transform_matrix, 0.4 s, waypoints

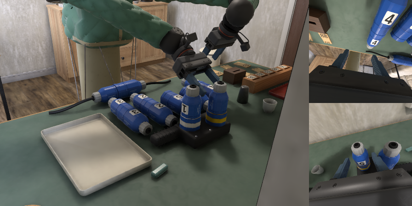R 1031 22 892, 86 17 -48, 19 -98 0, 66. L 800 181 897, -50 -11 -86, 20 -98 1, 68. Camera 1604 -447 1205, -80 40 -45, 44 90 2
right matrix: 0.474 0.193 0.859 1.031 0.097 -0.981 0.167 0.022 0.875 0.004 -0.484 0.892; gripper: 0.066
left matrix: 0.842 0.198 -0.501 0.800 0.164 -0.980 -0.111 0.181 -0.513 0.011 -0.858 0.897; gripper: 0.068

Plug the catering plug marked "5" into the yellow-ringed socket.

right matrix: 0.476 0.193 0.858 0.979 0.097 -0.981 0.166 0.012 0.874 0.004 -0.485 0.968
left matrix: 0.842 0.198 -0.501 0.800 0.164 -0.980 -0.112 0.181 -0.513 0.012 -0.858 0.897
